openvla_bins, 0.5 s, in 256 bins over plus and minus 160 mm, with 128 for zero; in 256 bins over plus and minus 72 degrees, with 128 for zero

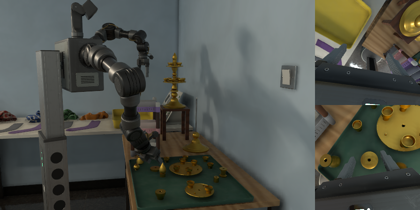R -11 285 1346, 39 67 64, 81 9 -58, 70. L -107 -223 2016, 0 99 16, 51 14 -85, 110. Base. Camera 545, 0 -99 -16

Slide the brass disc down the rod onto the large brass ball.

129 145 130 128 128 128 162 128 128 128 128 128 128 255 128 128 128
